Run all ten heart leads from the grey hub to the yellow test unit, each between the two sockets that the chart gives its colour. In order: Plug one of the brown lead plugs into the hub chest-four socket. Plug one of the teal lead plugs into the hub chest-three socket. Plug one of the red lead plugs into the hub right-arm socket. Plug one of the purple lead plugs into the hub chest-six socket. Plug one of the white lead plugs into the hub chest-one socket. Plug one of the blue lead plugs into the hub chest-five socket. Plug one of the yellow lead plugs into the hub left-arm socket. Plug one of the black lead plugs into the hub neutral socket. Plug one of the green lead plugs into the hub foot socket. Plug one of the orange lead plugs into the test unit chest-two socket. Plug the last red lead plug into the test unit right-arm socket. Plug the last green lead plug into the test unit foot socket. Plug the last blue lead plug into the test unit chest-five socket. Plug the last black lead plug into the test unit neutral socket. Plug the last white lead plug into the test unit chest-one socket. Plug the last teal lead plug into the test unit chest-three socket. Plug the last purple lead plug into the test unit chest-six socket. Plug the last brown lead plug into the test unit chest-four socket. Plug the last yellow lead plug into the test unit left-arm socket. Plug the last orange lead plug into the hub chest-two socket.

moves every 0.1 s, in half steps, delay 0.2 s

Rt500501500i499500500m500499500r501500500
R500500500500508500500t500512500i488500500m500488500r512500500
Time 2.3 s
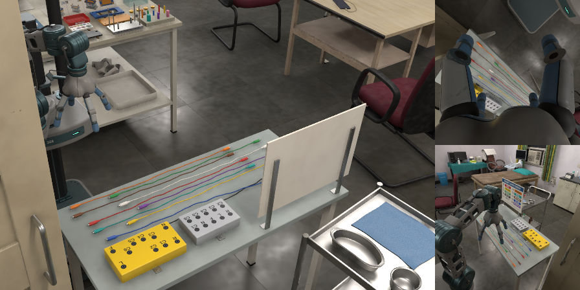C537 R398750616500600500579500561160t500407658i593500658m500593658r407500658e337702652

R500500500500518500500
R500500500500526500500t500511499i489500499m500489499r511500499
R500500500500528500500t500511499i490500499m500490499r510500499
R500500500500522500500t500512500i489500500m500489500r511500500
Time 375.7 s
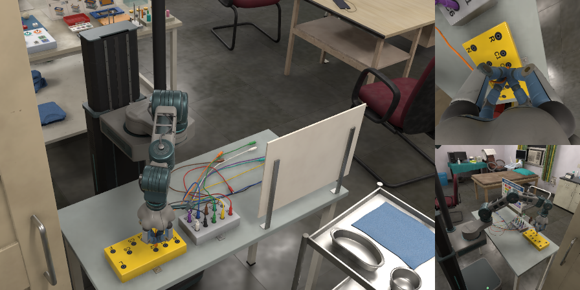C537 R468799525497599511446507416001t500490657i507500655m500509655r486500657e472720588

R498512501t500513492i484500490m500482489r522500487
R498516501
R500514500m500482489
R500512500
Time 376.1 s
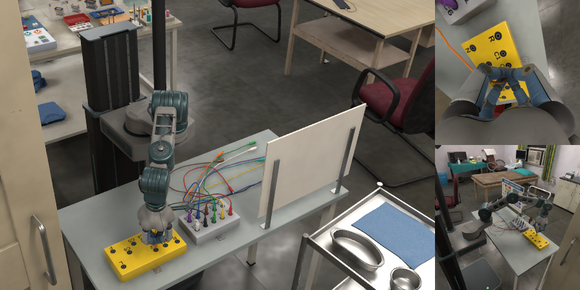C537 R467801525497599511446507416000t500490656i506500654m500509655r486500657e471720588

R500510500
R501510502
R501514502e503512497
R500518500
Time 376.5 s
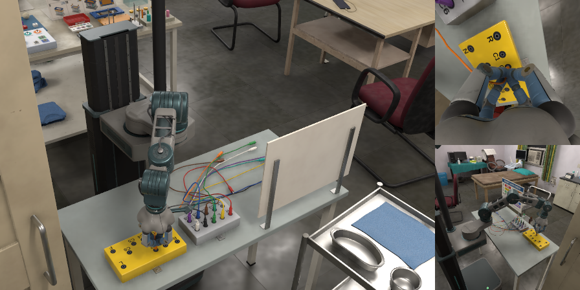C537 R467803525497599511446507416000t500491656i506500654m500509655r486500657e471721587

R500520500
R500524500
R501526502
hold
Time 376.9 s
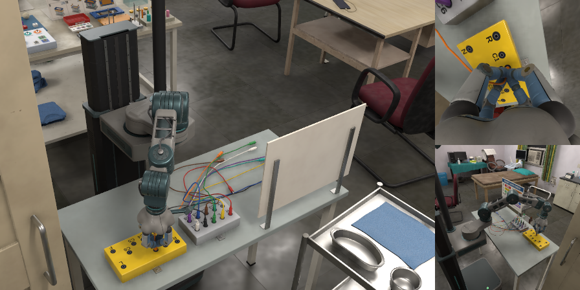C537 R467804525497599510446507416000t500491656i506500654m500509655r486500657e472722587

hold
hold
hold
hold
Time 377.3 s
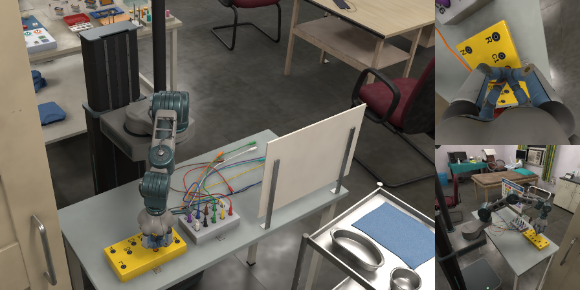C537 R467805525497599510446507416000t500491656i506500654m500509655r486500657e472722587

hold
R500510500
R500502500t500508495i491500493m500487492r516500490
R500498500t500498499i503500499m500500498r504500496
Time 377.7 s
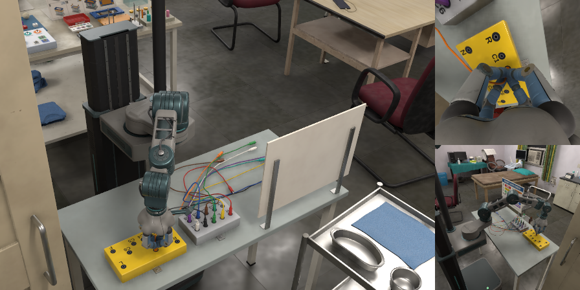C537 R467805525497599510446507416000t500491656i506500654m500509655r486500657e472722587

R498494501t500492501i511500503m500509502r496500500
R498482501497500499500t500479502i524500504m500522503r483500501
R498468501495500498500t500478502i523500503m500523503r480500501
R500456500488500496500t500487501i514500501m500514501r487500501
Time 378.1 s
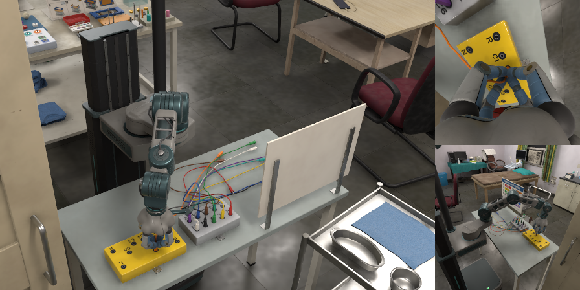C537 R467804525497599511446507416009t500485656i512500655m500514656r484500656e472722588

R501450502478500493500t500497500m500505500r496500500
R500438504467500493500
R498430507463500493500m500499500
R500428504462500491500t500501500
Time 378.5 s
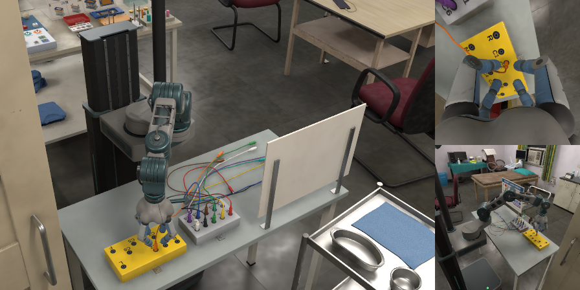C537 R467795524500600499446499416044t500468658i530500657m500531658r469500658e471716594

R501434508467500491500t500505500i495500500m500495500r505500500
R517452532476498494500t500505500m500495500
R537474563483496496500t500505500m500495500r505500500
R556492590484494498500t500505500i495500500m500495500r505500500
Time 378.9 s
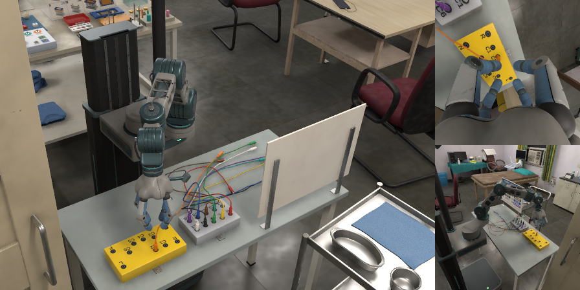C537 R468780526505596473446480418038t500472658i528500657m500529658r471500658e471705611

R563502609481494496500t500505500i495500500m500495500r505500500
R566510616483494496500t500505500i495500500m500495500r505500500
R566514616485492495500t500505500i495500500m500495500r505500500
R567520613492492495500t500505500i495500500m500495500r505500500
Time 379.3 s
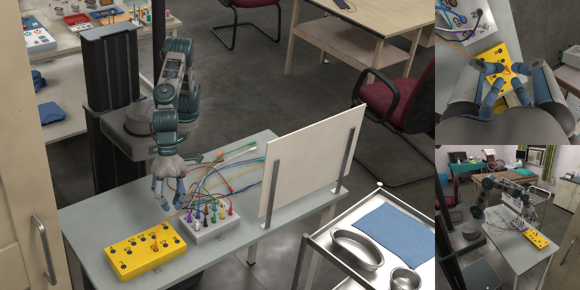C537 R480779545509592461448471419026t500478658i523500657m500523658r477500658e477697634

R567524613496492495500t500506500i495500500m500495500r505500500
R567528612502492499500t500506500i495500500m500495500r505500500
R568532609507492502500t500506500i495500500m500495500r505500500
R566538605511492502500t500506500i495500500m500495500r505500500
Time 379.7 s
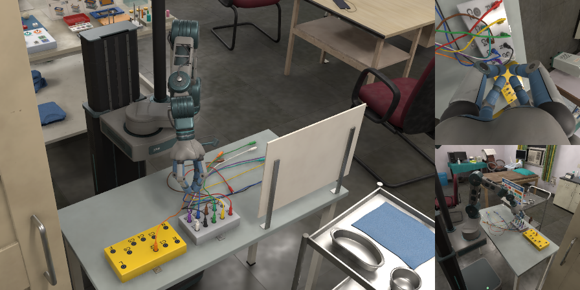C537 R494783568515588456452467419013t500484658i517500657m500517658r483500658e482692658

R566546603514492503500t500506500i495500500m500494500r505500500
R561560597514492508500t500506500i495500500m500494500r506500500
R555572586512494508500t500507499i494500499m500494499r506500499
R536572561508496505500t500508498i493500499m500493499r508500499e519514488
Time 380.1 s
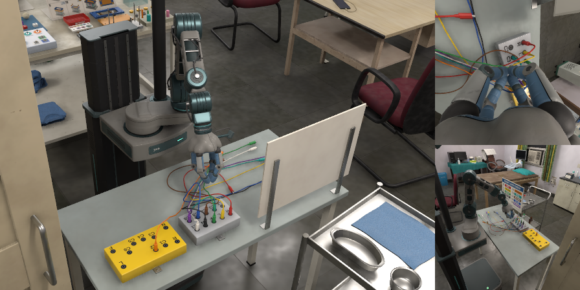C537 R508792590515592463457473414003t500490659i513500658m500512658r487500658e483691671

R519562533504498500500i492500498m500492498r509500498e516514481
R505536513t500505497i494500497m500494497r507500497e509510484
Rt500503497i495500497m500495497r506500497e503504492
hold
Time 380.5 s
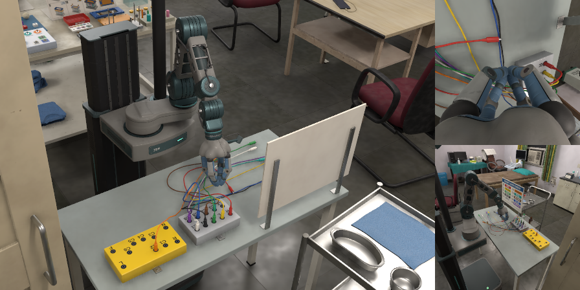C537 R515806602513594468460476412000t500491660i512500660m500510660r488500661e486693670

Rt500505497i493500497m500493497r508500496
Rt500506497i491500496m500491496r509500495
hold
R500500500
Rt500506497
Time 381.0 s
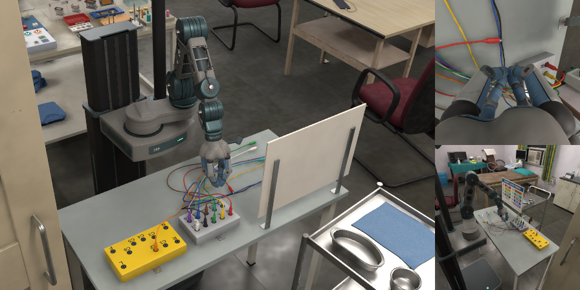C537 R515806601514594468460476412001t500491659i512500659m500510659r488500660e486693669

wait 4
R502532495t500505497i492500496r508500496
R503560490
R500560489
R492538490t500505497
R480518486
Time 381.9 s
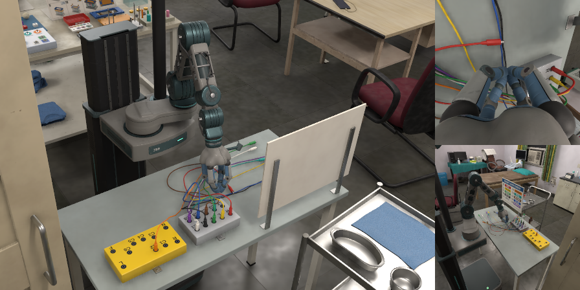C537 R515814600513594468460476412001t500490659i512500659m500510659r488500659e489695663

R467508476
R461502470t500509497
R458500469t500513495i486500492m500486492r514500492
R457500467t500516492i481500488m500480488r520500488
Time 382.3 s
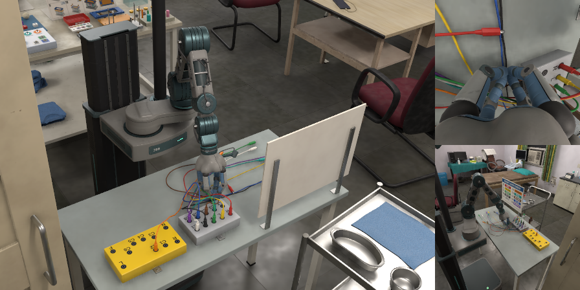C537 R511818596513594468460476412001t500490659i512500659m500510659r488500659e489697657

R459500466t500516491i480500488
R460500468t500516492i480500489r520500489
R467498474e484508487
R488494496
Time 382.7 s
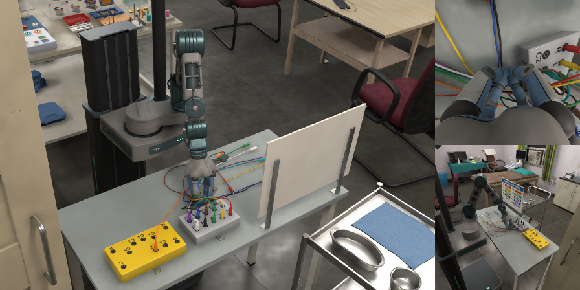C537 R502818590514594468460476412000t500492659i511500659m500509659r489500659e486697652

R514484520m500481489r521500489
R536466538t500510494i486500492m500487492r515500492
R544448547t500503496i493500496m500495496r507500495
R544428552t500485500i511500499m500513499r489500498
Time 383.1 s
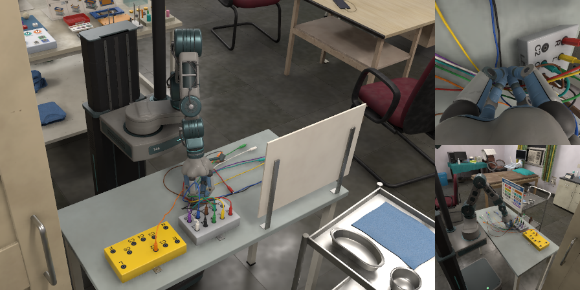C537 R501815590514594468460476412000t500492660i511500659m500509659r489500659e484697653

R538420548t500487498i513500498m500514499r487500498
R522446530t500487499i511500499r489500499
hold
R500498500
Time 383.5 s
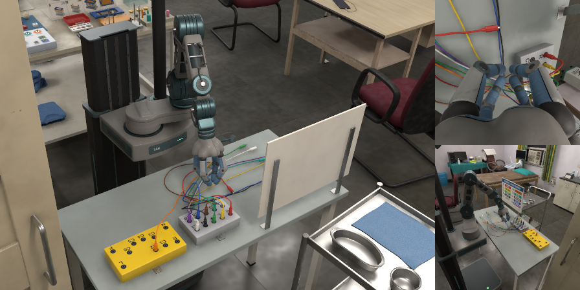C537 R510801600514594468460475412020t500480658i520500658m500520658r480500657e484692670

R499500498
hold
R503494501495500498500
R507480506484498493500
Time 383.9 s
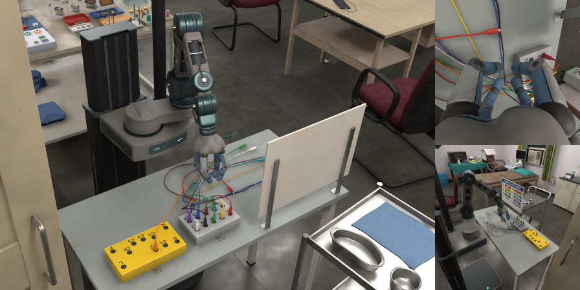C537 R510800601514594468460476412028t500476657i524500658m500524658r476500657e483692673

R515478516474496489500
R529488525464494484500e475502557
R540508532458492480500e477510541
R542524537455492479500e491516514
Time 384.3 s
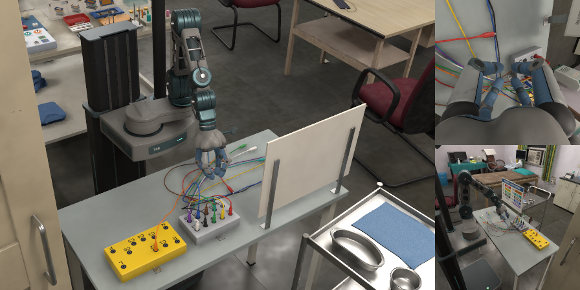C537 R512797602520588456460466415029t500476657i524500658m500524658r476500657e481691679

R538532532463492482500e508522493
R531538525473494487500e521528481
R519530516484496491500
R510518509492498497500
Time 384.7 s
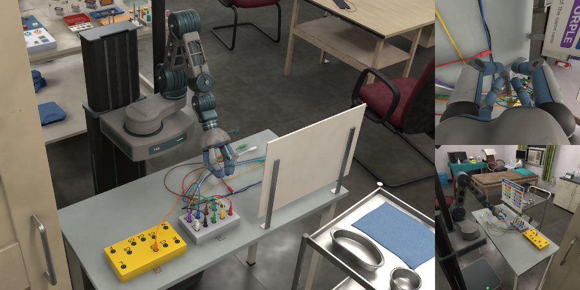C537 R521801608533569436459449424029t500476657i524500658m500524658r476500657e479694683

hold
R500502500498500501500
hold
hold
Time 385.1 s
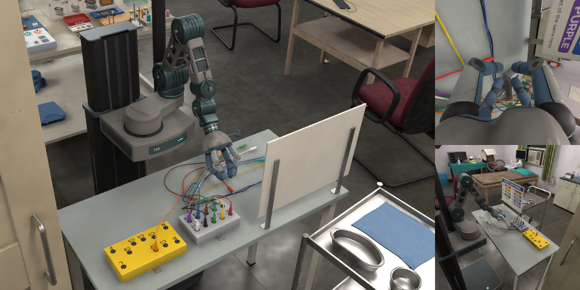C537 R523804610535565433459446426029t500476657i524500658m500524658r476500657e483697681

hold
R509512501502504499500
R517526500502508499500
R523540500500514500500
R523548500500516500500
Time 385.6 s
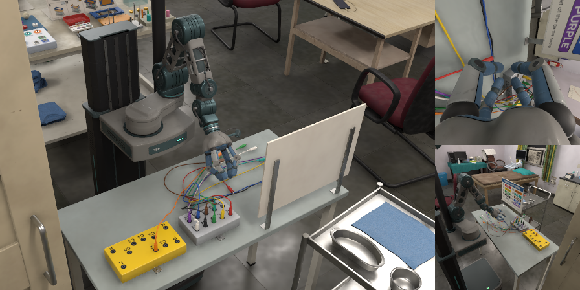C537 R523805610535565432458446427029t500476657i524500658m500524658r476500657e484698680

R518542502497514499500
R509532501497508499500
R503524501498504501500
R500520500
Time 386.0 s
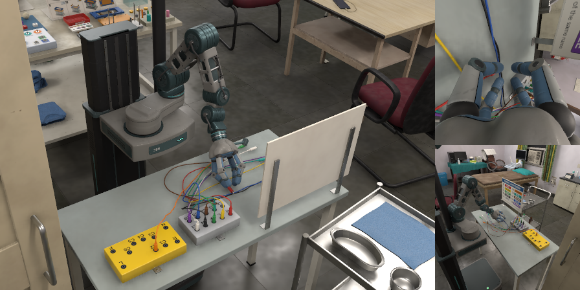C537 R528814610528565429451447431029t500476657i524500658m500524658r476500657e497705677

R500514500
Rt500505500i495500500m500494500r505500500
R498506501
R498508501i495500500
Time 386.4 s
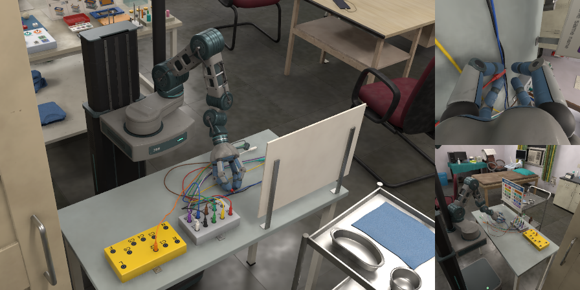C537 R528818610527564428450446433027t500477657i524500658m500524658r477500657e501709676

Rt500498501i495500500m500496500r504500501
R500508500t500501499i496500498m500496498r503500499
Rt500502499
Rr502500498
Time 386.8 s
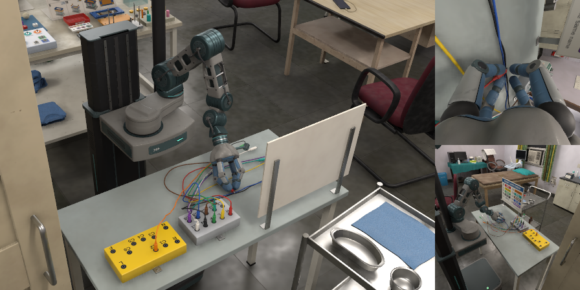C537 R528818610527564428450446433017t500481657i518500658m500518658r482500657e501709676

Rm500499499
Rt500501500
hold
hold
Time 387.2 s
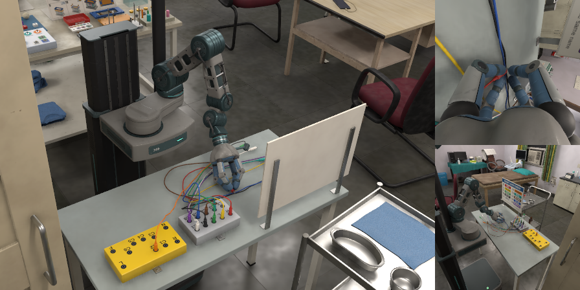C537 R528818610527564428450446433013t500482656i515500656m500514656r482500656e501710675

R497504499
R497498499
R497490499
R498482501
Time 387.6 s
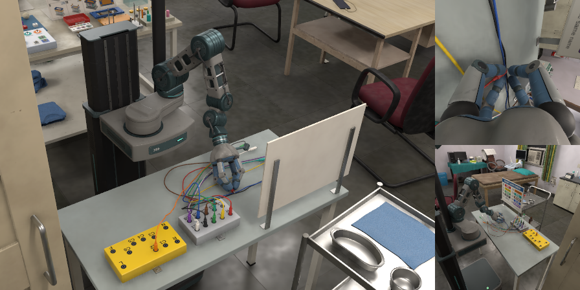C537 R528818610527564428450446433013t500482657i515500656m500514655r482500656e501709675

R500470500
R500466500
R499476498
hold
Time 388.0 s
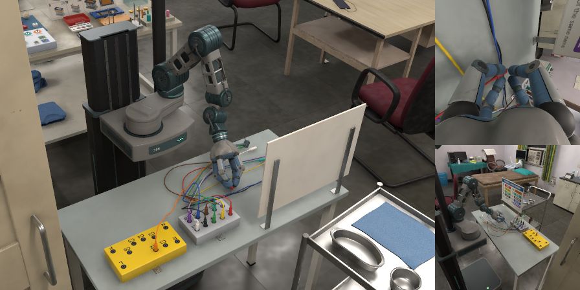C537 R528814610527564428450446433014t500482657i515500656m500514655r482500657e499706677

hold
R500500500
hold
R500484494502504499500
R496460484501510497500
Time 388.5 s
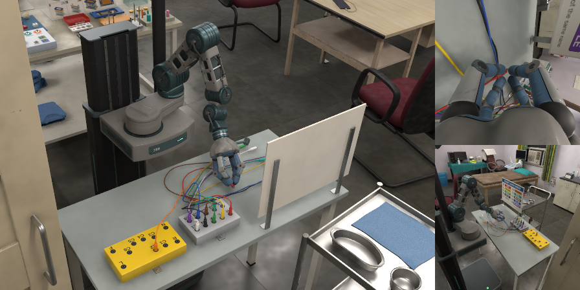C537 R528812610527564428450446433014t500482657i515500656m500514655r482500657e496704678

R489442461501522497500
R479438429501536497500
R472454404500542500500
R466486395499542503500e531518452
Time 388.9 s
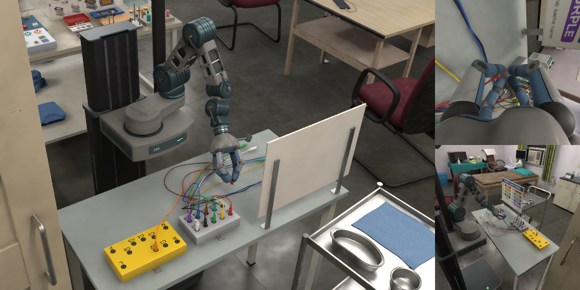C537 R526803604520564426442447438014t500482657i515500656m500514655r482500657e493701681

R469518420500532504500e538532449
R480542465t500502499i499500500m500499500
R489544498i498500499m500498499r504500498
R496532506t500503498i497500498m500497498r505500497
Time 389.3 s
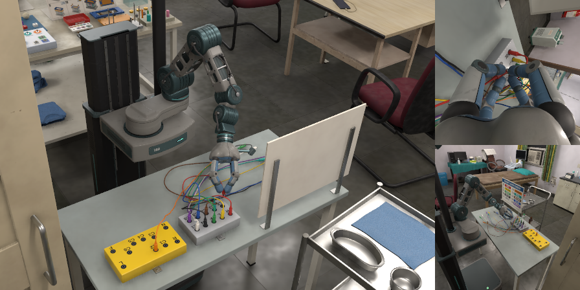C537 R519802586499565424429446455014t500482657i515500656m500514655r482500657e498703673

R499516503499500498500t500501499i501500500m500501500r503500499
R501506502
R499502503500500500500
hold
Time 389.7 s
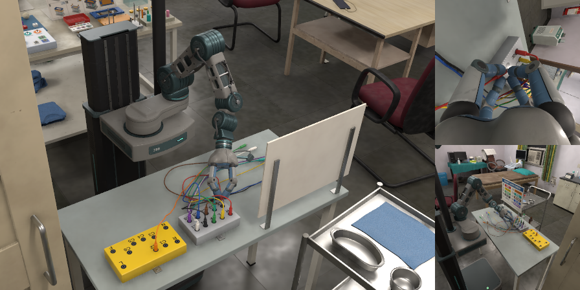C537 R518808586499564424428446456012t500481656i514500655m500513655r482500656e501707669

R500500500
hold
Rt500501500i502500501m500502501r501500499
Rt500498501i505500502m500506502r498500501
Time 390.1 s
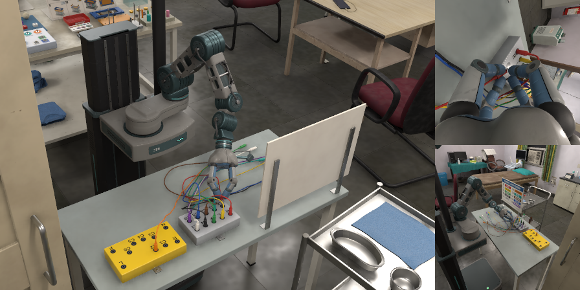C537 R518808587499564423428446456014t500481656i515500655m500514655r482500657e501707669

Rt500496501i507500502m500508502r496500501
Rr496500501
Rr496500500
R500502500
